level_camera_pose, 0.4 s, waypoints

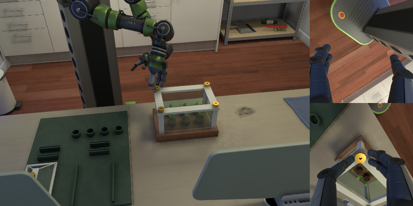R -9 709 993, 0 100 1, 48 -1 88, 29, tips 0 -24 146, 12 22 147, -12 22 147. L -97 936 1429, -31 94 13, -86 -34 38, 126, tips 0 75 145, 12 -74 147, -12 -74 147. Base. Camera 1640, -2 63 78, 100 3 0
R498677498500600501548499588029t500500500i500500500m500500500 L476734607469594513414466538126t500500500i500500500m500500500 B500500500

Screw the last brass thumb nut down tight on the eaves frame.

R497677498499600500449499586028
